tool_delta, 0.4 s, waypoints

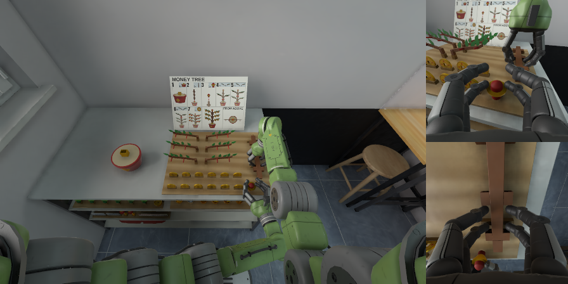R 223 759 466, 0 100 0, 100 0 0, 28, tips 18 -21 147, 18 23 146, -18 24 146, -18 -23 146. L 174 732 333, -20 17 96, 98 0 21, 28, tips 18 22 147, 18 -22 147, -18 -23 147, -18 23 147. Base. Head 0 52. Camera 795, 0 79 61, 100 0 0

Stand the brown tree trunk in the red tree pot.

R500500501500500500476t500506499i500493500m500494499r500506499 L500500500500500500472t500484495i500522492m500522492r500478492 B500500500
